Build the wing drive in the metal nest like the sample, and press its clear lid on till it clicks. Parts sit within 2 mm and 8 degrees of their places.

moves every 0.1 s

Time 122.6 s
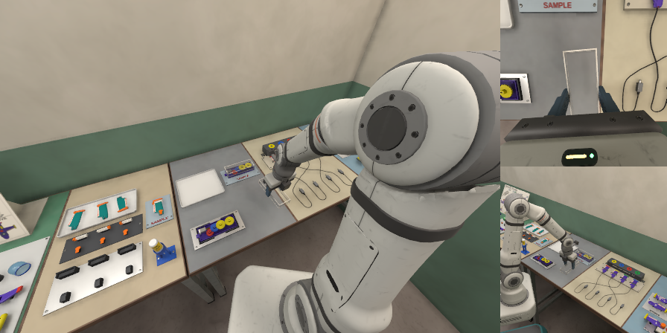C544 R525638354491598515586500551053e539515280

R487499494500489500500
R478498490499482499500
R470498487499476499500
R462498484499469500500
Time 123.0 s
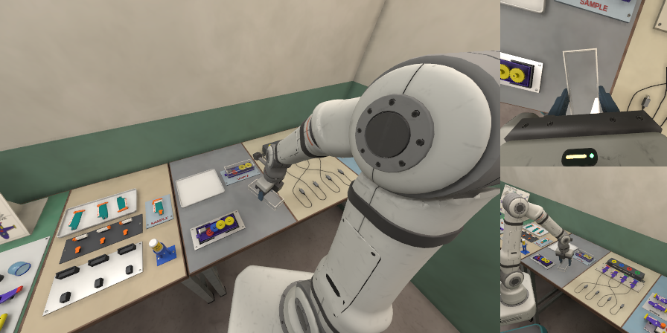C544 R514637349489599511567500574053e537514279

R457497481499464500500
R455497480500461500500
R454498479500461501500
R455501479499461501500
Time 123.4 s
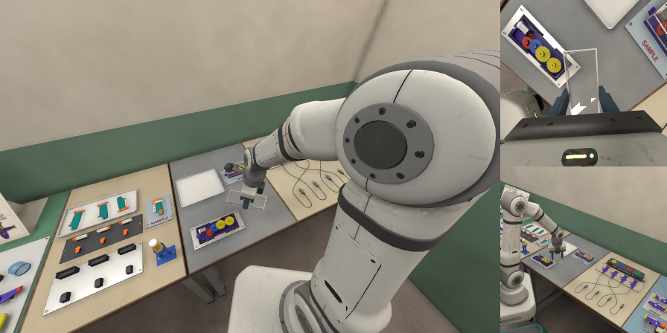C544 R495636340485599503517500599053e533514278

R455504479499462501500
R453509479500467502500
R452513478500473502500
R459515481500479501500
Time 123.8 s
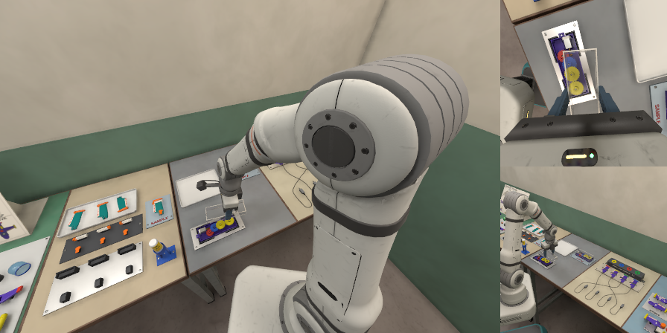C544 R476640331484599495471500596053e526516282

R467514486499484501500
R478511491499490501500
R487507495500494501500
R494503497
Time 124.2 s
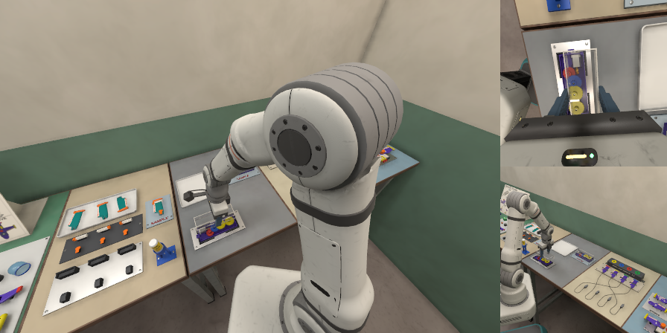C544 R468645328484598493458500591053e519519285

hold
hold
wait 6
R501500499
R502501497
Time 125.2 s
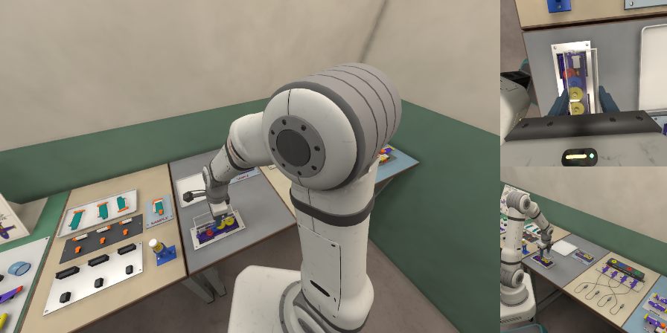C544 R468645328484598493458500591053e519519285

R502501495
R502501495
R502501495
R502502495
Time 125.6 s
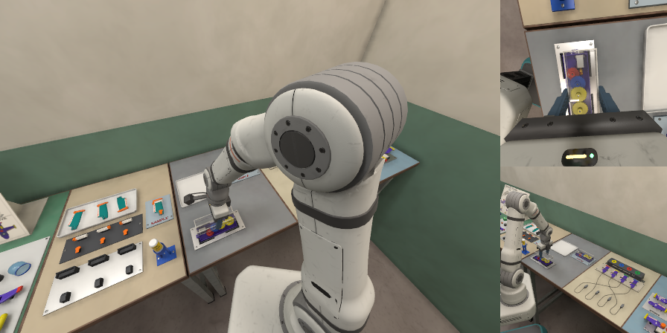C544 R468645326484598493458500591053e519518284

R502502495
R502503496
R502504497
R501504497
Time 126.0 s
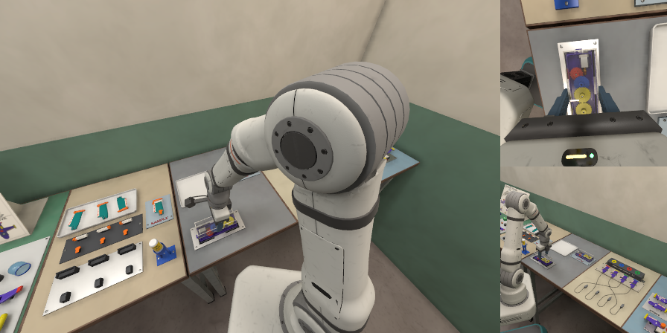C544 R469647324484598493458500591053e519518284

R501504497
R501505498
R501505500
R500505500
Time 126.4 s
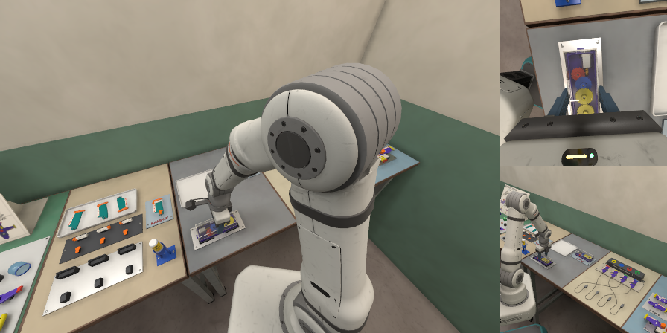C544 R470649323484598493458500591053e518519285

R500505500
R500505500
R500505500
R500500500
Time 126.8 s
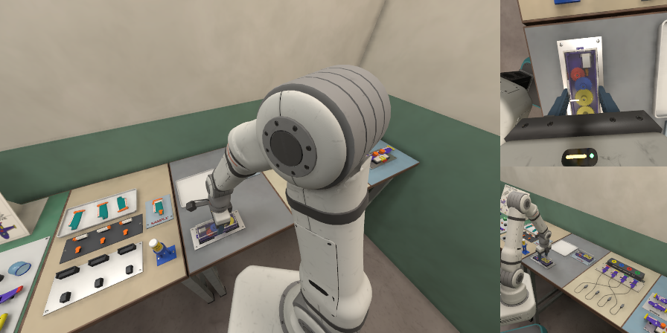C544 R469650323484598493458500591053e517519286

hold
hold
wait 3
R500503500
R500505500
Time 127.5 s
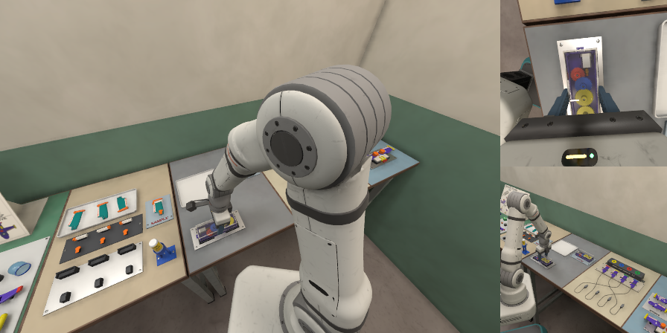C544 R469650323484598493458500591053e517519286

R500508500
R500510500
R500511500
R500513500
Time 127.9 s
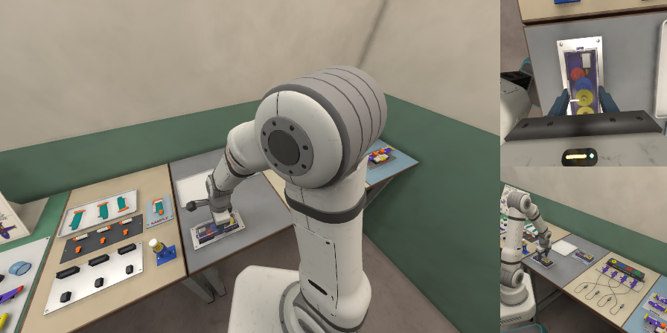C544 R469651324484598493458500591053e516520287

R500514500
hold
R500510500
R500507500
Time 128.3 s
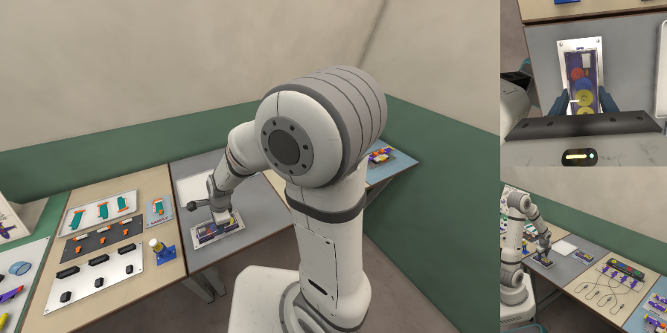C544 R469651324483598493458500591053e517519287

R500504500
R500501500
R500500500500500499500
hold
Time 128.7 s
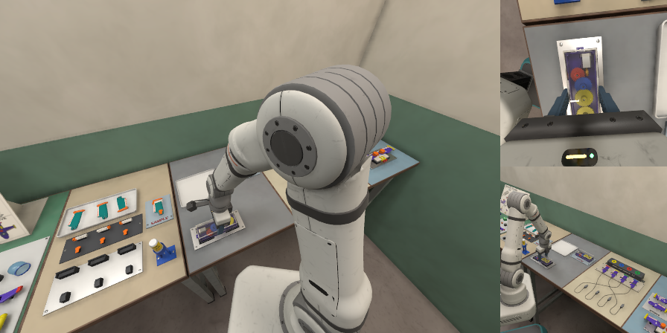C544 R470651323484598493458500591053e517519286

hold
hold
R500500500500500499515
hold
hold
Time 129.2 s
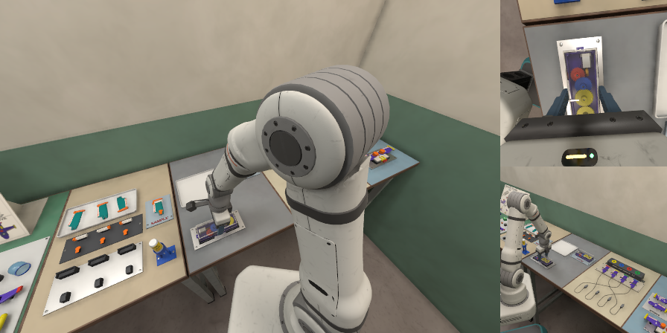C544 R470651323484598493458500591061e517519286

hold
hold
hold
R500499500
R500494500
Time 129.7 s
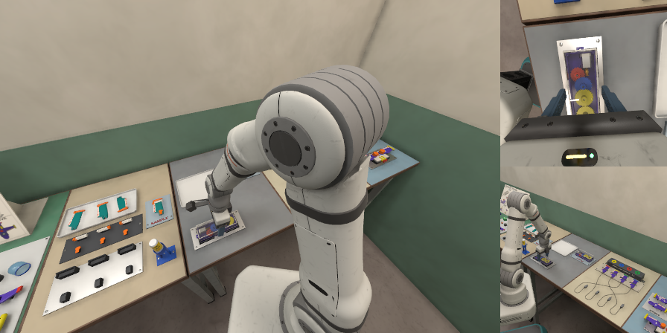C544 R470650323485599493458500591068e517519286

R500488500
R501478499
R501468499501501501506
R501459500508505503500
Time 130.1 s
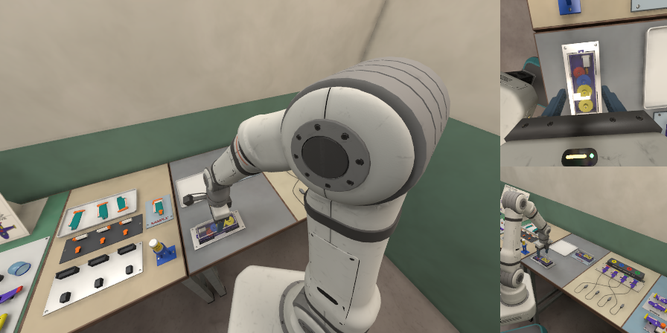C544 R470639323483598495460498591069e522517280

R501456502514510505510
R502460501515512506500
R502468501514510506500
R501479501510507505500
